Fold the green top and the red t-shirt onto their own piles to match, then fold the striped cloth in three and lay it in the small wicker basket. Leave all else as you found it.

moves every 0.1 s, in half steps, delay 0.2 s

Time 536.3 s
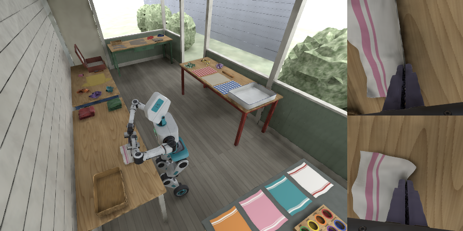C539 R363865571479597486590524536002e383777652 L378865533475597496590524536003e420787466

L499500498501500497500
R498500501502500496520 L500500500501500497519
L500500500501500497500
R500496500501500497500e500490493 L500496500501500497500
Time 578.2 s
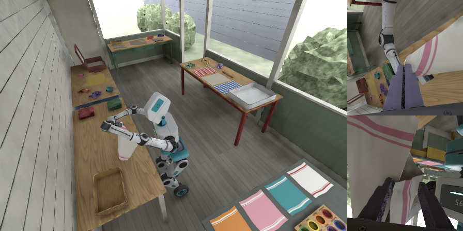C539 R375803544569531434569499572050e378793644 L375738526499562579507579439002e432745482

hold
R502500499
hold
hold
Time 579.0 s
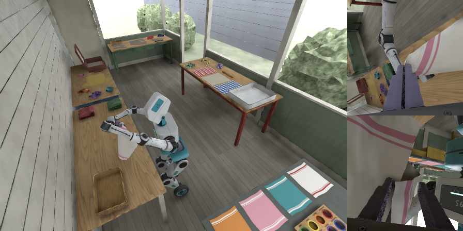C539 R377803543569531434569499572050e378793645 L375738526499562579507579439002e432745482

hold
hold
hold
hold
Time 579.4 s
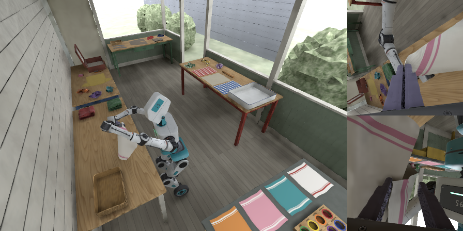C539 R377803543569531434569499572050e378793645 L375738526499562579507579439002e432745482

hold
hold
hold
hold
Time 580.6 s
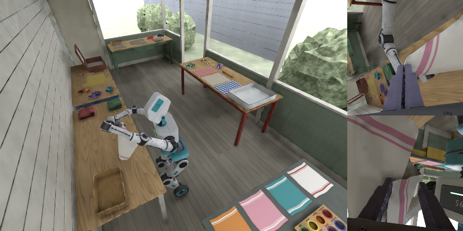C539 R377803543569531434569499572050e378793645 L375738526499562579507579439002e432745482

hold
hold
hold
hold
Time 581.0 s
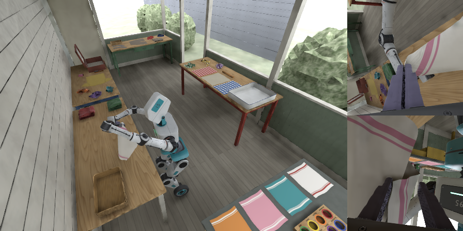C539 R377803543569531434569499572050e378793645 L375738526499562579507579439002e432745482

hold
hold
hold
hold
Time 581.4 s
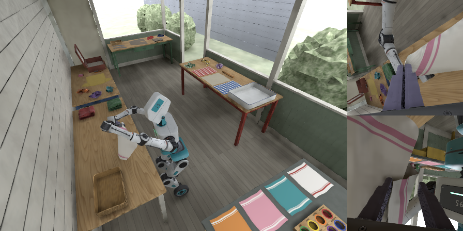C539 R377803543569531434569499572050e378793645 L375738526499562579507579439002e432745482

hold
hold
hold
hold
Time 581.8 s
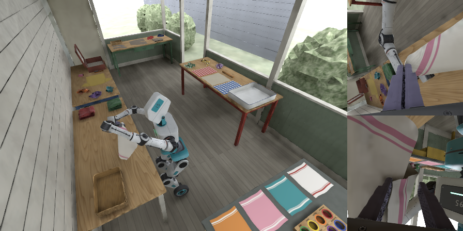C539 R377803543569531434569499572050e378793645 L375738526499562579507579439002e432745482

R499500498500500500493
R497500495500500500486
R494500494
R495500496498500501479
R497500495
R497500495500500500492
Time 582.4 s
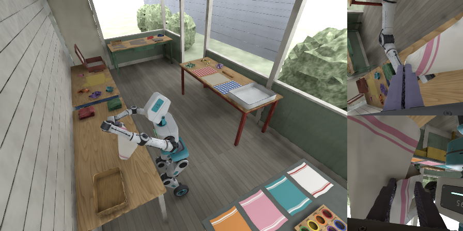C539 R376803542569531434569500572029e377793644 L375738526499562579508579439002e432745482

R496500493
R496502493500500500493
R495502496
R495500496500500500495
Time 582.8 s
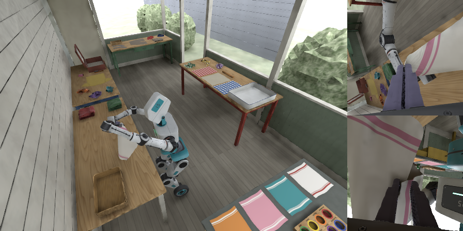C539 R375803541569531434569500572014e377793642 L375738526499562579507579439002e432745482

R497500495
R496500493500500500492
R496500493
R497500495
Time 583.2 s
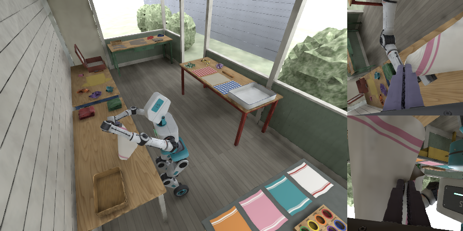C539 R374803540569531434569500572002e376793641 L375738526499562579507579439002e432745482

hold
hold
hold
hold
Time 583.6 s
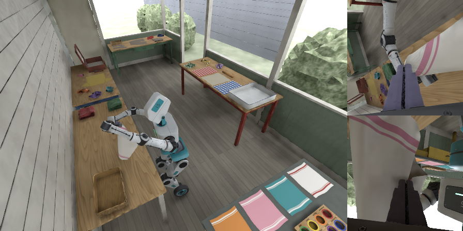C539 R374803539569531434569500572002e376793640 L375738526499562579507579439002e432745482

hold
hold
hold
hold
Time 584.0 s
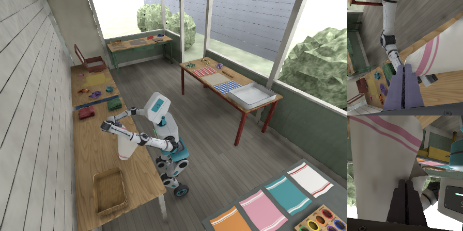C539 R374803539569531434569500572002e376793640 L375738526499562579507579439002e432745482

hold
hold
hold
R495494508502504503500 L500504500499492498500
R491488515504506507500 L502506499496482498500
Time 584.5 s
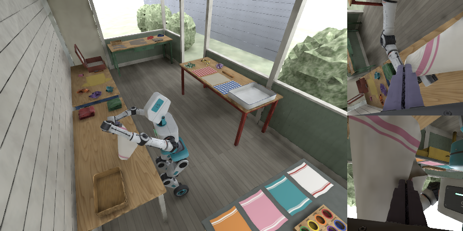C539 R374803539569531434569500572002e376793640 L375738526499562579507579439002e432745482

R490482518506508510500 L504506495495476496500e529512428
R491482520508508509500 L502506496495476496500
R489484521507508507500 L500508496496478498500
R490486518505506509500 L500508496496478498500
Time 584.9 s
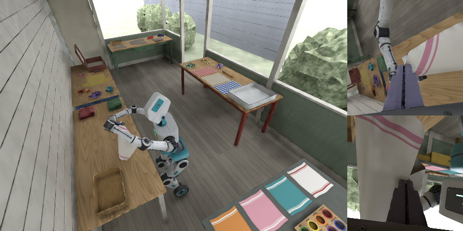C539 R372800542564537432573501569002e377791643 L375739525490564576517577438002e436747470

R490484518505506509500 L501506494496476498500
R490484518505508509500e513474520 L502506496495476496500
R490484518505508509500e513476520 L502506496495478496500
R491484520506508510500 L501506494495478496500
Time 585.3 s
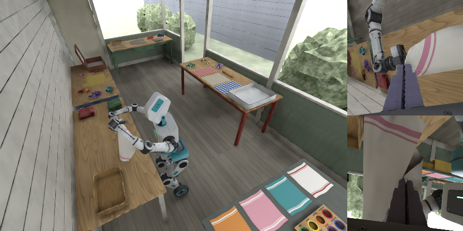C539 R370797547557544431576503564002e380785648 L376741524478567571531574440002e443747461

R489484521506508510500 L501508494495478496500
R488484519505508509500 L503508493495478496500
R490484518505506509500 L502506496493478497500
R488484519507506507500 L501508494493476497500
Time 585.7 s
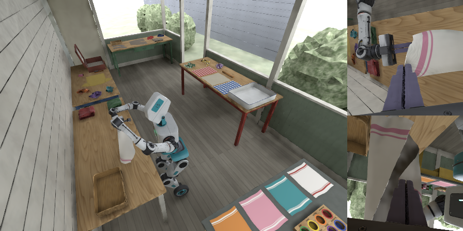C539 R367793551549551429580506560002e382781652 L376743523468570564543570444002e448746458

R489484521505508509500 L504508495496476498500
R488484519505508509500 L503506493496478498500
R490484518506508510500 L503506493495478496500
R490484518506508510500 L504508495495478496500
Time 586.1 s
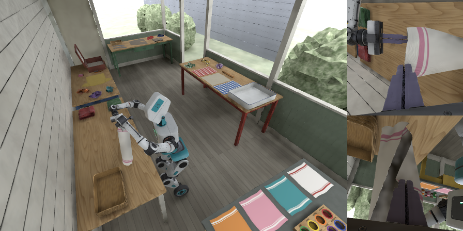C539 R365790555542557429583509556002e384778654 L376744522459573554554567450002e452744456

R489484521505508509500 L504508495493478497500
R489482521505508509500 L503506493493478497500
R489484521507508507500 L503506493495476496500e521480508
R490484518508508509500 L504508495495476496500
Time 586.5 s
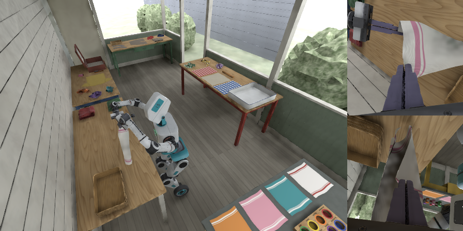C539 R363787559534562430585512552002e386776656 L377746521454576545563564456002e455742456

R493482516508506509500 L504508495497478495500
R497480514509506511500 L504508495498480492500
R497480511511508510500 L504510495499480491500
R499480510513508510500 L503510498499480491500
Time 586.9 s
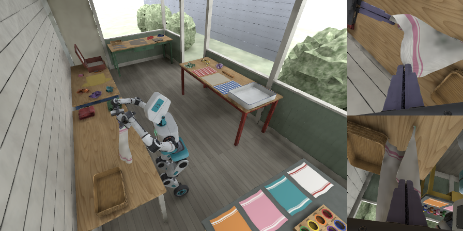C539 R361783563526568432586514548002e388773658 L378747520450579535572561466002e459738458

R499478510512506512500 L503510498499480491500
R497478511511506510500 L502510496499478491500
R498478513511506510500 L504510495499478491500
R498478513511506510500 L505508497499480491500e507486519
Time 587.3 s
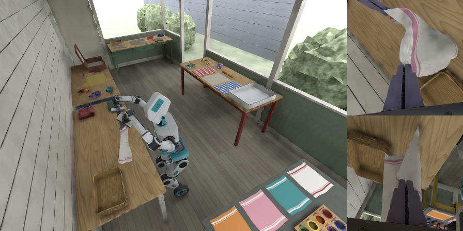C539 R361778566516577438588518545002e390767657 L379750519451583525581554479002e459735461

R498480513511508510500e511472495 L504508495499480491500
R498480513511508510500 L505508497498480492500
R498478513512506512500 L503510498498478492500
R497478511513506510500 L503510498499478491500
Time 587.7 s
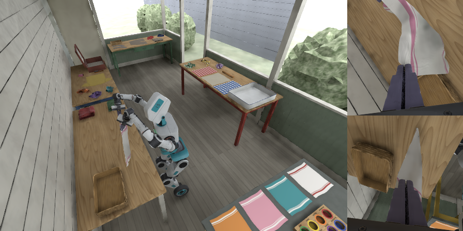C539 R360773569507583444589521541002e392761656 L380752518453587517587549492002e460733465

R498478513512508509500 L505510497499480491500
R498478513511508510500 L505510497499480491500
R498478513511506510500 L505508497499480491500
R498478513511506510500 L505508497499480491500
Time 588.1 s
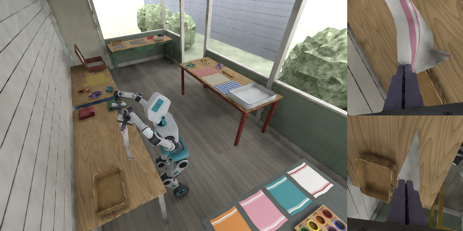C539 R360769571499587451589523539002e393757654 L380754518456589510590544504002e460731468

R497478511512506512500 L505510497499478491500
R498478513512506512500 L505510497499478491500
R498478513511508510500 L505508497499480491500e499490522
R497476514511508510500 L505508497498480492500
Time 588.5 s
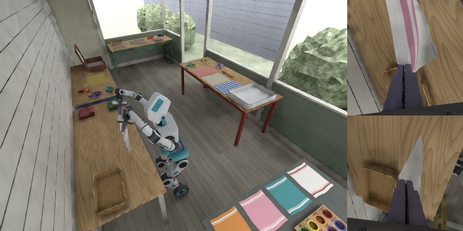C539 R360764574490591459589527538002e395752651 L381756517461592503591538518002e458730472

R497476514512506512500 L506508499498480492500
R498478513511506510500 L506510499500480493500
R500488507508504505500 L503506498500488496500
hold
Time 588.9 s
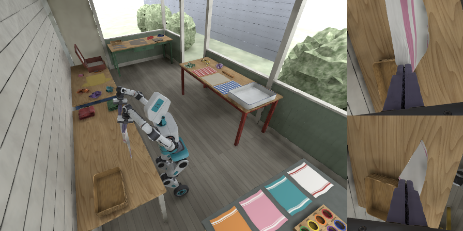C539 R359758577480593468588531535002e398746648 L383758516468595496589532534002e457728477

hold
hold
hold
hold
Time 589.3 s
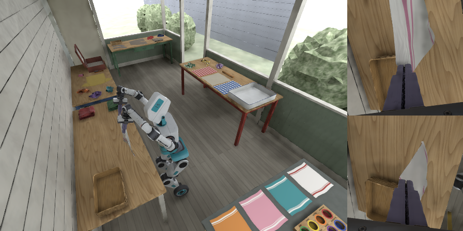C539 R359758577480593470589531535002e398745647 L383758516468595495588531535002e457728478

L499500498
hold
hold
hold
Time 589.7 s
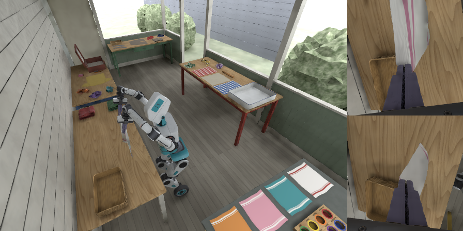C539 R359758577480593470589531535002e398746647 L383758516468595495588531535002e457728478

hold
hold
hold
hold
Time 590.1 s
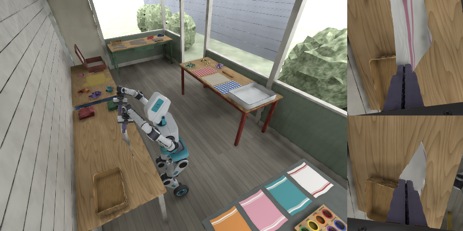C539 R359758577480593470589531535002e398746647 L383758516468595495588531535002e457728478

hold
hold
B497500500
B489500500
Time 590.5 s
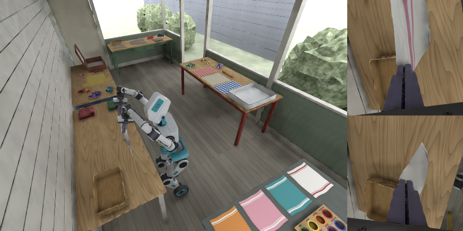C539 R359758577480593470589531535002e398746647 L383758516468595495588531535002e457728478

B476500500
B462500500
B451500501
B444500501
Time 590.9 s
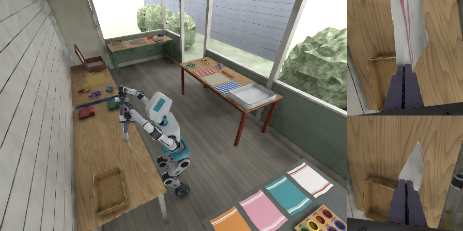C539 R368758580480593470589530535002e407746650 L391758519469595495588531535002e466728481

B440500501
B438500500
B441500500
B447500501
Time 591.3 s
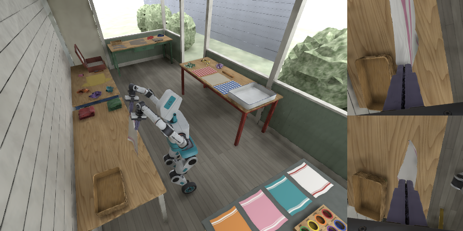C539 R389758587480593470588531535002e425746656 L413758526468595495588531535002e484728487

B456500501
B466500500
B479500500
hold
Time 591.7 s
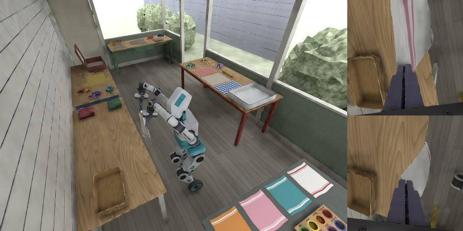C539 R411758594480593470588531535002e447746663 L434758533468595495588532535002e507728494

hold
hold
L500500500502500499500
hold
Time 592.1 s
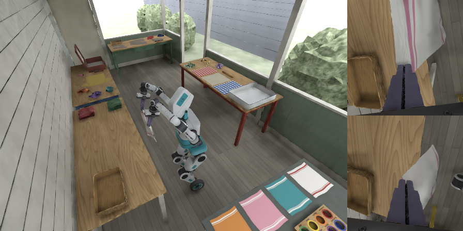C539 R413758594480593470588531535002e452746665 L437758533468595495588531535002e512728496

hold
hold
hold
hold
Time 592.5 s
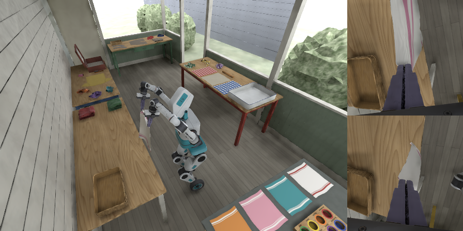C539 R413758594480593470588531535002e452746665 L437758533469595495588531535002e511728495

R500504500 L500504500
R498526501 L500524500
R497548502 L498548501
R498558504501500497500 L497558502501500497500
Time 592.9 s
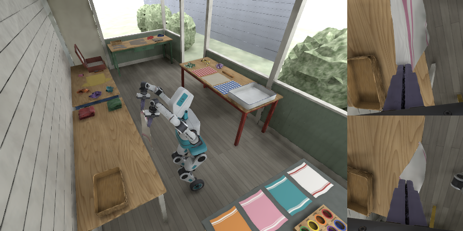C539 R414759595480593470588531535002e452746665 L437759534468595495588531535002e512728495

R498558504 L498558501e499510479
R498560504 L499558503e501508483
R498560504 L501558502501500497500e498510482
R496558505 L498558501e494510483
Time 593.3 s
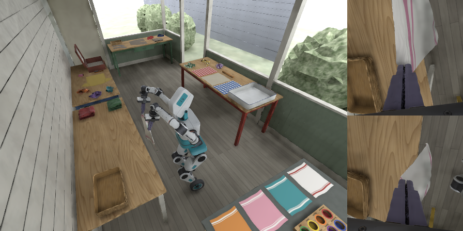C539 R413771595481593470589530536002e450752670 L437772534470595495589530535002e511730490

R495558503501500497500 L498558501e494512483
R498558504 L498558501e493512485
R498560504 L498558501502500499500e493512488
R498558504 L498558501501500497500e491512489
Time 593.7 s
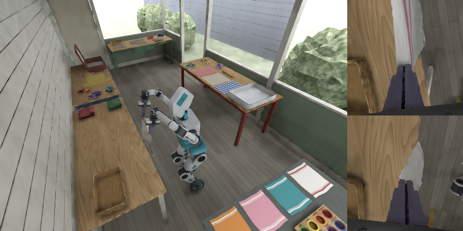C539 R412784596482594470589528536002e449758676 L437784534471596496589529536002e510732487

R498558504501500497500 L498558501e489512490
R495558503 L497558502e489512490
R494558501 L496556500e489512490
R494556501 L496556500e488512491
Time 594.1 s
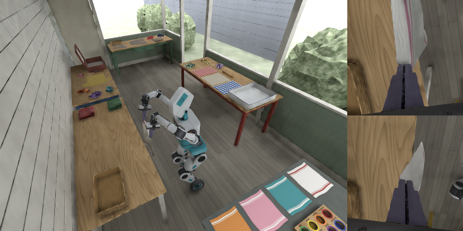C539 R411799597483594471589527536002e449765680 L436799535472596496589528536002e508736484

R495556503 L496556500e487512494
R495556503 L496558500e485512495
R494556501 L496558500e485512498
R494556501 L496556500e485512498
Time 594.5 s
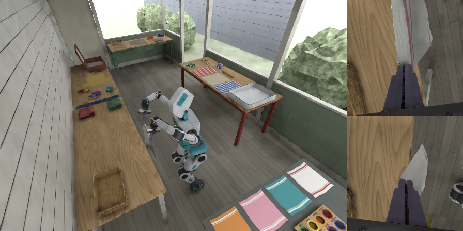C539 R410811597483594471589527536002e449770683 L435811535472596496589528536002e505738483

R494556501 L496556500e483514499
R495556503 L496556500e483514499
R495556503 L496556500e481514500
R494556501 L494556501e480514503
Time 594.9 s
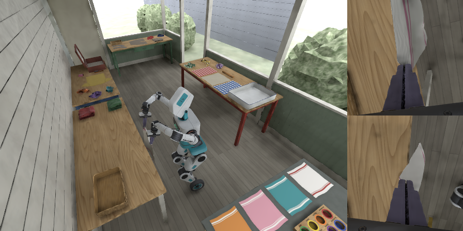C539 R409824598483594471589527536002e449775685 L434824535472596496589528536002e501741483

R492556502 L493556500e479514504
R485550498498502504500 L485550495499500503500e480512505
R475542494497502507500 L476542491498500504500
R471538492497500507500 L473540491496500505500
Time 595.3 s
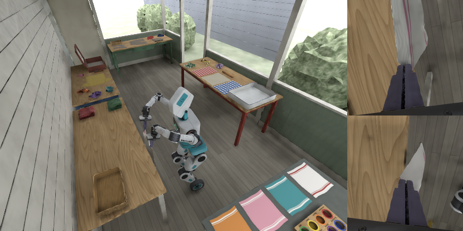C539 R407835598483594471589528536002e448778686 L432834535472596496589528536002e497744483

R471540492497500507500 L471540492494500506500
R471540492497500507500 L470540490494498506500
R471538492498500508500 L472538489494498506500
R470538490498500508500 L472538489495500508500e480512517
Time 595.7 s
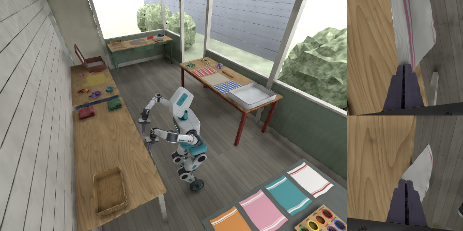C539 R401845596478592469588533535002e447782685 L425844533468594492588533535002e491748486

R470538490497500507500 L470538490495500508500
R462534488496500509500 L464534487495500508500e476526507
R456528485496500512500e490506487 L457530484496500509500e477538493
R454526482494500513500e488504484 L452526480496500512500e477544486
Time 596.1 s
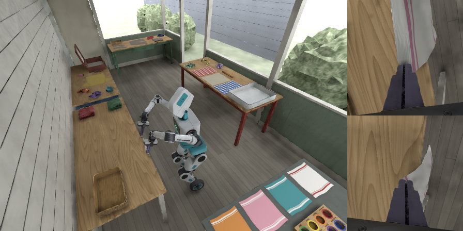C539 R395852594474591467586537535002e445785684 L420852531464593489586538534002e487750489

R451524481494500513500 L451526478496500512500e478544488
R452526483495502510500 L451526481496498512500e479538496
R451526481495502510500 L451524481496500512500e481540495
R445518480496500512500 L447518479495500510500e485542491
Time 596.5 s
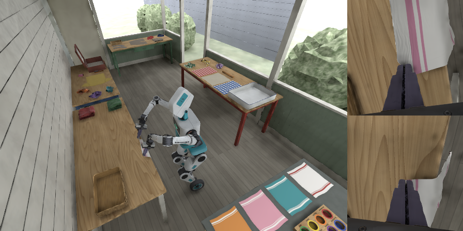C539 R384858590466587464582546533002e442786680 L409858527456589487583545533002e482759487

R443510479496500509500 L443510476496500509500
R441506477497500507500 L441506477497500507500
R441506477497500507500 L441506477497500507500
R441506477498500508500 L443508476497500507500
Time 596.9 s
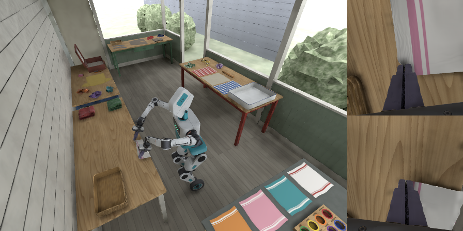C539 R372862585460583462579552531002e438789675 L398861522450585484579552531002e478768486

R441506477498500508500 L441506477496500509500
R441506477497502507500 L441506477496500509500e486540504
R445506480497502507500 L447508479497500507500
R467504488497500507500 L467504485
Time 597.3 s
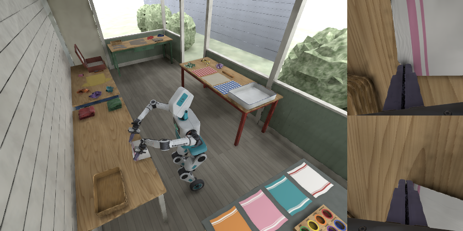C539 R360863580457581460577556531002e434791667 L385863518446582482577557530002e475773488

R489500497 L488500496
hold
hold
hold
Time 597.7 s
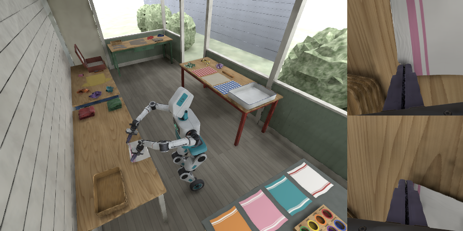C539 R354864578454579459575559530002e432793662 L379864515445581482576558530002e473779489

hold
R498500501
hold
hold
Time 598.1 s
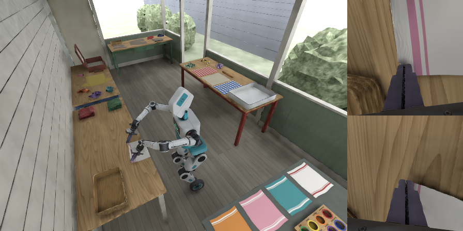C539 R354864578454579459575559530002e432793662 L379864515444581482576558530002e473779489

hold
hold
R498500501
hold
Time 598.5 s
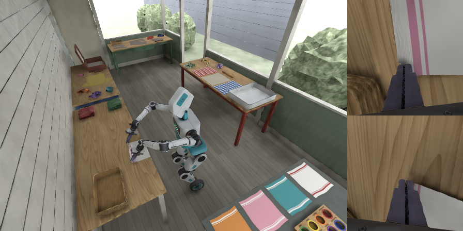C539 R354864578454579459575559530002e432793662 L379864515444581482576558530002e473779489

hold
hold
hold
hold
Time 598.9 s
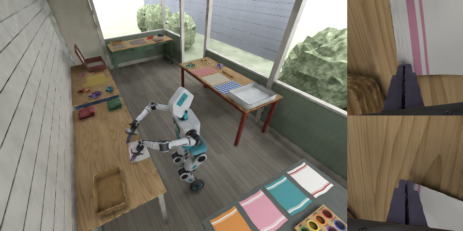C539 R353864578454579459575559530002e432794662 L379864515444581482576558530002e473779489

R486500497499500503500 L485500495498500504500
R473500491497500507500 L473502491498500508500
R467502488496500509500 L468504489496500509500
R468502489496500509500 L469502488495500508500
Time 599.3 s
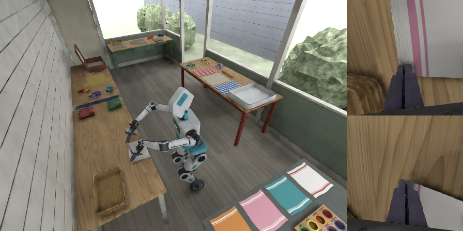C539 R351864578453578459574560529002e431794661 L377864515443580481574560529002e473779489

R481502495 L481500493
R494500499499500503500 L493500497499500503500
hold
hold
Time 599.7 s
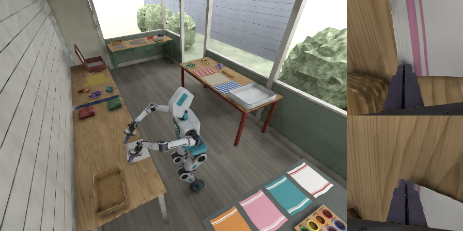C539 R346864576449575457571564528002e430796658 L372864513439577480571564528002e472782491

R498500501
B501500500
B506500500
B516500500
